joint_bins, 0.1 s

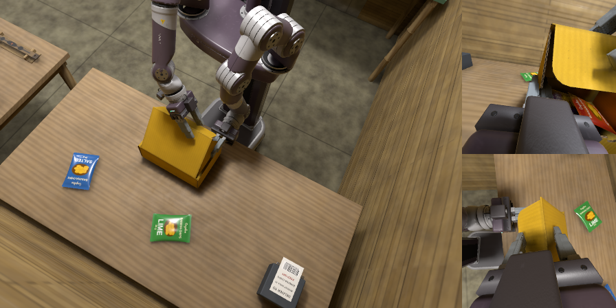R joints -26 15 49 87 -99 -29 29, 415 101 207, 12 59 -80, 96 15 25, 59. L joints -13 52 84 66 21 -115 6, 421 179 125, 99 10 8, 10 -99 -2, 6. Torso joints 770. Base. Camera 778 423 1114, -37 -17 -91, -58 81 8

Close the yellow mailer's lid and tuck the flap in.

128 128 128 128 128 128 128 156 129 128 128 128 127 128 128 126 128 128 128 128
